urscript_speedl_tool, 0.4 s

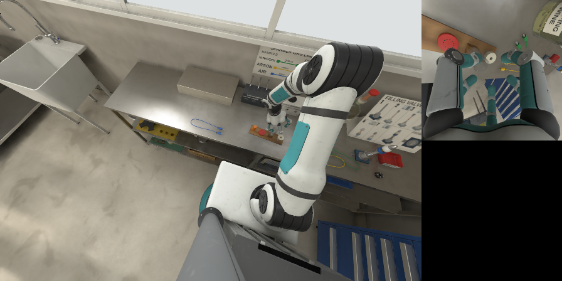R 423 770 435, 49 87 -10, 56 -40 -72, 65, tips 0 -41 146, 39 -12 147, 24 33 147, -24 33 146, -39 -12 147. Base. Camera 908, 0 92 40, 100 0 0

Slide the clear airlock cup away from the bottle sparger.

speedl(in_tool([-0.036, -0.023, 0.056, 0.00, 0.00, 0.00]), a=5)
rq_move(150)
set_thumb([0.000, 0.000, 0.000])
set_index([0.000, 0.000, 0.000])
set_middle([0.000, 0.000, 0.000])
set_ring([0.000, 0.000, 0.000])
set_little([0.000, 0.000, 0.000])
set_base([0.000, 0.000, 0.000])
